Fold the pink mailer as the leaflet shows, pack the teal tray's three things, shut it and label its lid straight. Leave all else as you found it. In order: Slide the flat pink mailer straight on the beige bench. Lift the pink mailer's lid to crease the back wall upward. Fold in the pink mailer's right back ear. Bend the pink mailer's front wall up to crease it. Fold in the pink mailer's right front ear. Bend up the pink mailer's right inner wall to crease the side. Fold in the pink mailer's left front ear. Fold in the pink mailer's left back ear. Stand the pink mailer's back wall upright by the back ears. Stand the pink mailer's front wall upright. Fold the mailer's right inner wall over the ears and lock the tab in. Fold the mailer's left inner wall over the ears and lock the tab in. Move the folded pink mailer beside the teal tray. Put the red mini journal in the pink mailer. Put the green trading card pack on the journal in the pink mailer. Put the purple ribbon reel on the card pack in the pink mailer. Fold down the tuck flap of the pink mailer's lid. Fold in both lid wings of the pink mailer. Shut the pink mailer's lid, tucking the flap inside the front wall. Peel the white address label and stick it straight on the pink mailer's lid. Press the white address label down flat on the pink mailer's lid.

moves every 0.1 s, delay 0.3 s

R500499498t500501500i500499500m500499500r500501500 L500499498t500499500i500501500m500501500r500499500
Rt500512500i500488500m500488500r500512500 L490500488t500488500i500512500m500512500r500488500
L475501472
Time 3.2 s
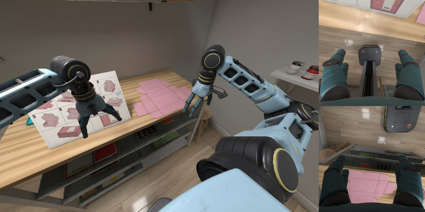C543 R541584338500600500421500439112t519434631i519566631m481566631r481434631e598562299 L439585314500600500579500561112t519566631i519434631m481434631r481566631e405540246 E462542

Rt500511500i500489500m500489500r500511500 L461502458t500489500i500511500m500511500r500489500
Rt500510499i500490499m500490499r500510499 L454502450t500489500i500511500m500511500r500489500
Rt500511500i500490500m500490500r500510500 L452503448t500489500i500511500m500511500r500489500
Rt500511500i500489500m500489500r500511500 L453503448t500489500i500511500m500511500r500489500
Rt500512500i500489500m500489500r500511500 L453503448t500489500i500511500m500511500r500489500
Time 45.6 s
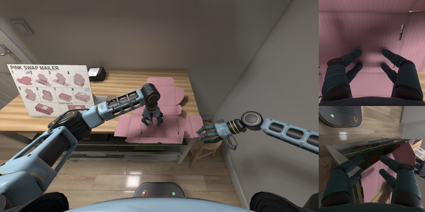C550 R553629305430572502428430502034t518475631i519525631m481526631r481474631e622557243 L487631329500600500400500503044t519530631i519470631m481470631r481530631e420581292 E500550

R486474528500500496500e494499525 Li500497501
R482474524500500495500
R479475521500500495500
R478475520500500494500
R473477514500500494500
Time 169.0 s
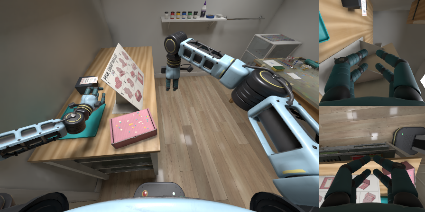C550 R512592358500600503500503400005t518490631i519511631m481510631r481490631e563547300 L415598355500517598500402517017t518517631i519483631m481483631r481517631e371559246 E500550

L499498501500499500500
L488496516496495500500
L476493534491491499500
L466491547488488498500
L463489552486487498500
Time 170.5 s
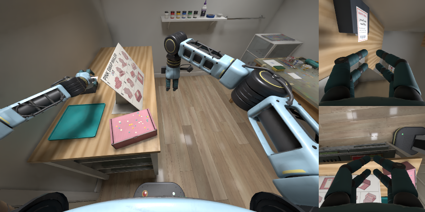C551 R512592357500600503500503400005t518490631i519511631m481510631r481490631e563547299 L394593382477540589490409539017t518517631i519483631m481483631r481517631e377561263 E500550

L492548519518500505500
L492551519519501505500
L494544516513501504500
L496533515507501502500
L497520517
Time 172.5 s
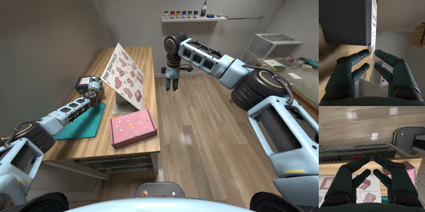C551 R512592357500600503500503400005t518490631i519511631m481510631r481490631e563547299 L387616402475518595496402517009t518513631i519487631m481487631r481512631e396579278 E500550

Lt500496500i500505500m500505500
Lt500496501
Lt500495498i500509496m500509496r500490495
Lt500484491i500526484m500525484r500473483
Lt500475482i500538468m500537469r500461468
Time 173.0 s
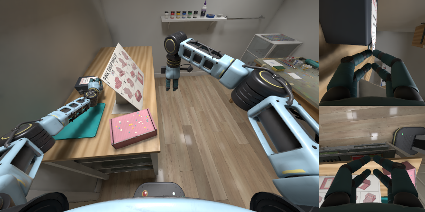C551 R512592357500600503500503400005t518490631i519511631m481510631r481490631e563547299 L387616402475518595496402517000t518508631i519493632m481493632r481506632e396579278 E500550

Lt500473480i500540464m500539465r500459464
Lt500474481i500540465m500539466
Lt500475483
L502495497i500539466
L502489497
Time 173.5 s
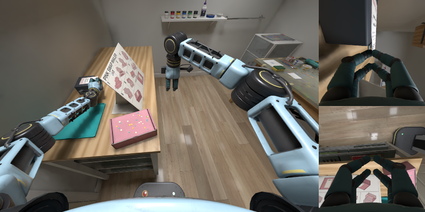C551 R512592357500600502500502400005t518490631i519511631m481510631r481490631e563547299 L387616402475518595496402517000t518505629i519496630m481496630r481505631e396579278 E500550

L502480497
L502470498
L502461494
L504453487e477473490
L507454475498500500500
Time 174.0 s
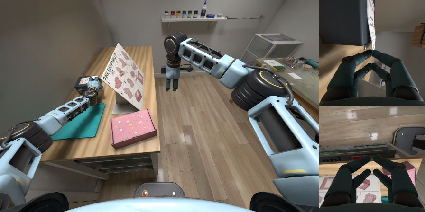C551 R513592357500600502500502400005t518490631i519511631m481510631r481490631e564547299 L388613402475518595496402517000t518505629i519496630m481496630r481505631e394577277 E500550

L510459463496500499500
L515470454495501499500
L521480450496504499500
L527492450498507499500
L532501451500510500500
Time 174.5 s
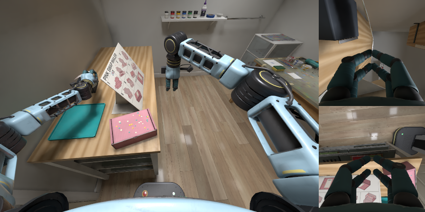C551 R512592357500600502500502400005t518490631i519511631m481510631r481490631e563547299 L389597396475519595495402519000t518505629i519496630m481496630r481505631e384567271 E500550

R501500499 L536507452502511500500
L538510452503512500500
L539511452504513500500
L539511452504513500500
L532509460503511500500
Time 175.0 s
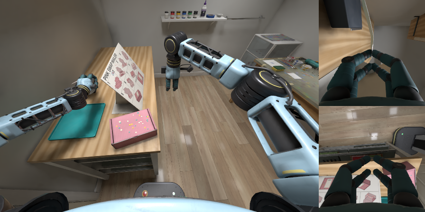C550 R512592357500600502500502400005t518490631i519511631m481510631r481490631e563547299 L400593376484522596497402522000t518505629i519496630m481496630r481505631e374562256 E500550

L521505475502507500500
hold
hold
hold
L501499499
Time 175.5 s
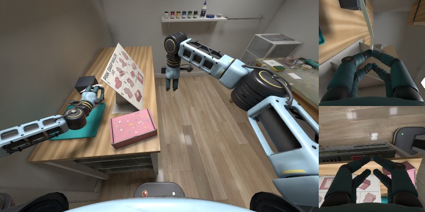C550 R512592358500600502500502400005t518490631i519511631m481510631r481490631e563547299 L414597358499517598500402517000t518505629i519496630m481496630r481505631e371560247 E500550

hold
hold
hold
hold
hold
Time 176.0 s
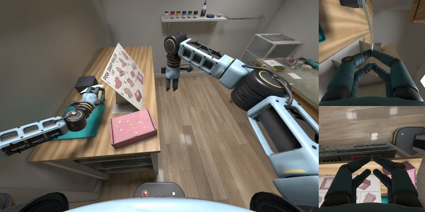C550 R512592357500600502500502400005t518490631i519511631m481510631r481490631e563547299 L415598358500517598500402517000t518505629i519496630m481496630r481505631e371560247 E500550

L501499498 B498499504
B494495516
B488490534
L501497497 B483486549
B480483559
Li500540465 B478481564
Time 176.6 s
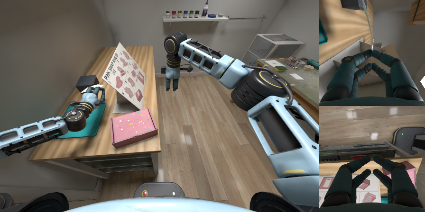C551 R513593357500600502500502400005t518490631i519511631m481510631r481490631e564547298 L415598357500518598500402518000t518505629i519496630m481496630r481505631e371560246 E500550

B478481564
B480483558
B484487548
L501500500 B489491533
B495496515
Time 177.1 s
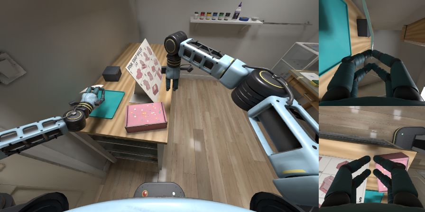C550 R513592358500600503500503400005t518490631i519511631m481510631r481490631e564547299 L415597358500517599500401517000t518505629i519496630m481496630r481505631e371560247 E500550

hold
hold
hold
hold
hold
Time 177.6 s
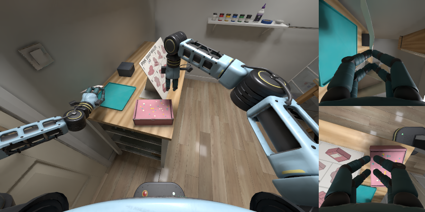C550 R512592358500600502500502400005t518490631i519511631m481510631r481490631e563547299 L414598358500517598500402517000t518505629i519496630m481496630r481505631e371560247 E500550

hold
hold
hold
hold
hold
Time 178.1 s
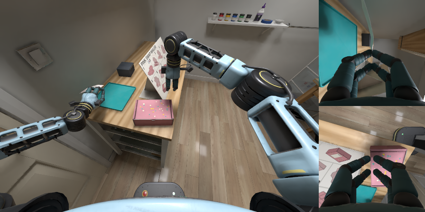C550 R512592358500600503500503400005t518490631i519511631m481510631r481490631e563547299 L414597358500517599500401517000t518505629i519496630m481496630r481505631e371560247 E500550

L507498493500508498500
L513498489500516497500
L517498485500521496500
L519498483499523495500
L520498483499524495500
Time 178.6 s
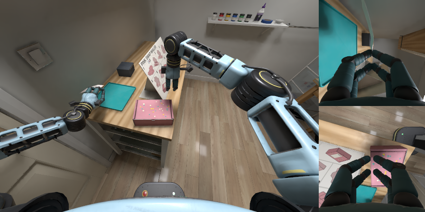C550 R512592357500600502500502400005t518490631i519511631m481510631r481490631e563547299 L416597357505517598499401517000t518505629i519496630m481496630r481505631e370558244 E500550

L520498483499524495500
L519499483499524496500t500476484i500540464
L519500484498524496500
L518500484498524496500
L519500484498524496500
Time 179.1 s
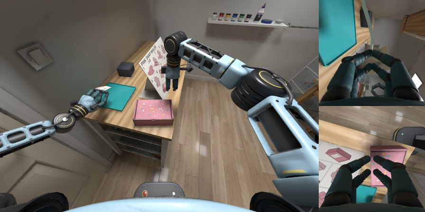C550 R512592358500600502500502400005t518490631i519511631m481510631r481490631e563547299 L424596350538515591498402518000t518505629i519496630m481496630r481505631e369554239 E500550

L520500483498524496500
L521501483498524495500
L519501484498522496500
L517501486499520496500
L515500488499517497500
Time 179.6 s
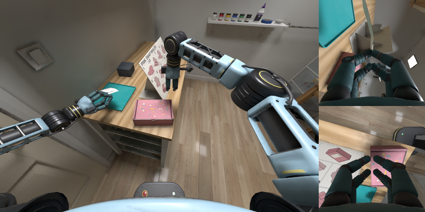C550 R513592358500600503500503400005t518490631i519511631m481510631r481490631e563547299 L432596344567513573498402520000t518505629i519496630m481496630r481505631e369555240 E500550

L516499488499518497500
L518498487499520496500
L519498486499523496500
L520498485499524496500
L520498485499524496500
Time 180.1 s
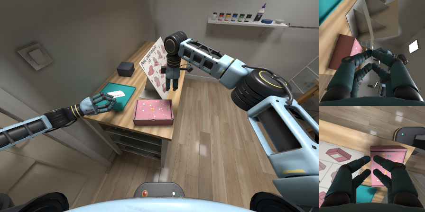C550 R513592358500600503500503400005t518490631i519511631m481510631r481490631e563547299 L439596338585510552498402522000t518505629i519496630m481496630r481505631e370556246 E500550

L521498485500524496500
R495500497 L527499486500521496500
R486501495 L536501488500517496500e515499533
R474502491 L549503491499511498500e516499532
R464503488 L559505493
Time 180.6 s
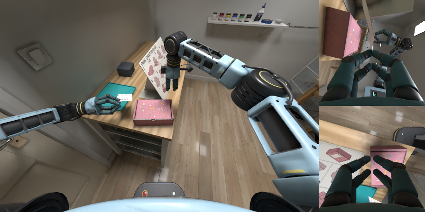C550 R512592357500600503500503400005t518490631i519511631m481510631r481490631e563547299 L448595331598504520499403523000t518505629i519496630m481496630r481505631e375553259 E500550

R457504487 L566507494500502500500
R455504486 L569507495
R464503489 L554505495
R480502492 L532503497
R493501496
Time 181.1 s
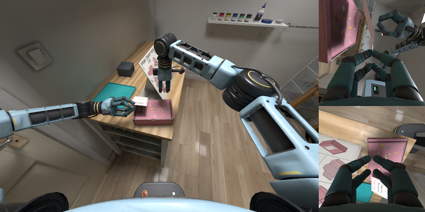C551 R499594354500600502500502400005t518490631i519511631m481510631r481490631e552548299 L470597328600501506500403524000t518505629i519496630m481496630r481505631e382554271 E500550

hold
hold
L501499499
hold
hold
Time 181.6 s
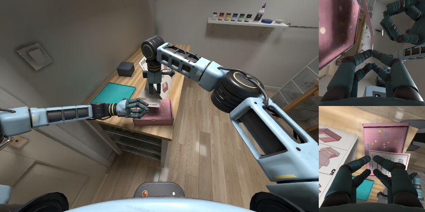C550 R492594352500600503500503400005t518490631i519511631m481510631r481490631e548548299 L481599327600501507500403524000t518505629i519496630m481496630r481505631e384556274 E500550

R502498498
hold
hold
hold
R501502499 L501501501495500500500t501476485i499540463
R501504500 L501503502489500500500
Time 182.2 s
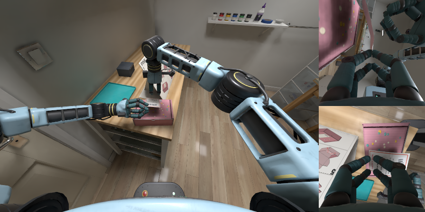C551 R492594352500600503500503400005t518490631i519511631m481510631r481490631e548548299 L481598327600501507500403524000t518505629i519496630m481496630r481505631e384556274 E500550

R501506501 L502505504485500500500
R501507501 L502506504484501500500
R501510501 L502506504483501500500
R501512500 L501505504483501500500
R501513499 L501505504483500501500
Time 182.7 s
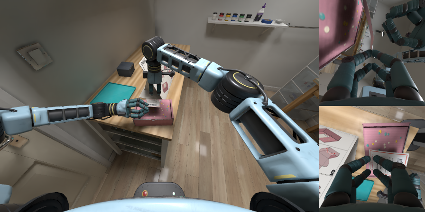C550 R492596352500600502500502400005t518490631i519511631m481510631r481490631e548549299 L481600328600502506500407535000t519505629i519496630m481496630r481505631e386555276 E500550

R501515498 L501505504484500501500
R501521498 L502505504484500500500
R501528498 L502505504485501500500
R501531499 L501504503489501500500
R502530499e498512499
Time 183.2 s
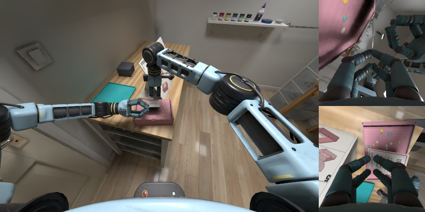C551 R492601353500600502500502400005t518490631i519511631m481510631r481490631e548551299 L481602330600504505500417555000t519505629i519496630m481496630r481505631e388555279 E500550

R501523499e499508498
R501517498 L501499498
R501512498
R501510498 Lt500481489i500533474m500531477r500467475
L501498500t500493497i500513493m500512494r500487494
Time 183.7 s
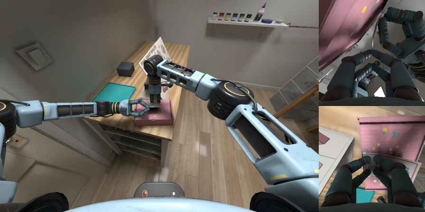C551 R492613353500600502500502400005t518490631i519511631m481510631r481490631e548556299 L481604331600504503501426567000t519505629i519496630m481496630r481505631e390555281 E500550

R502509500r500498501 L501497502t500501500i500499500m500499500r500501500
Rt500498501 L501496503t500503500i500497500m500497500r500503500
R502509500500500500500m500503501r500497501 L501496503t500500499i500500499m500500499r500500499
Rt501498502i500502502 L501496502t500502499i500499499m500499499r500501499
Rr500496502 L501496500t500509501i500490500m500491500r500510500
